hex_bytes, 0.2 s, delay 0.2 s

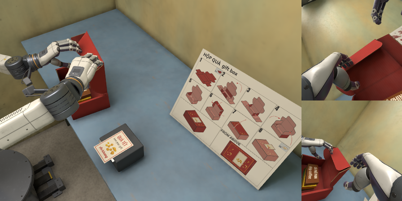R -211 548 585, 9 81 58, 12 -59 80, 60, tips 15 9 124, 21 84 125, 4 84 125, -12 84 122, -28 87 109. L -311 634 779, 81 50 32, -47 87 -18, 60, tips 15 -9 125, 21 -84 125, 4 -84 125, -13 -85 122, -27 -87 109. Camera 1604, 0 76 65, 100 1 0

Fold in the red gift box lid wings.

80080180080080080061580080080080080080080080080080080080080080080080379B6DA6E78037FE6188008008008008008007FF7F4803800800800800800800
